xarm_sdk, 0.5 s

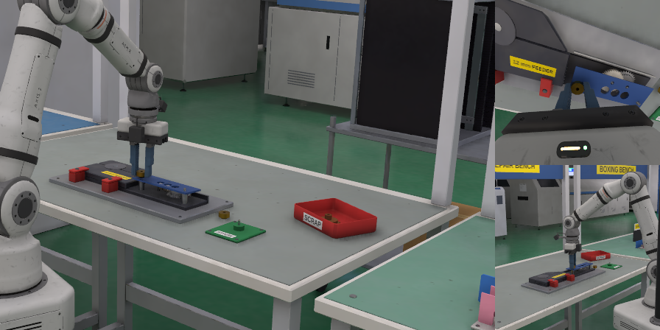R 469 200 69, -2 0 -100, 61 -79 -1, 23. Camera -448 -1467 592, 57 78 -25, 81 -58 5
arm.set_servo_cartesian([468.8, 200.4, 68.7, -179.6, 0.8, 37.4])
arm.set_gripper_position(178)

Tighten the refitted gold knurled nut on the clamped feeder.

arm.set_servo_cartesian([468.7, 201.6, 68.9, -179.5, 0.8, 41.2])
arm.set_gripper_position(294)
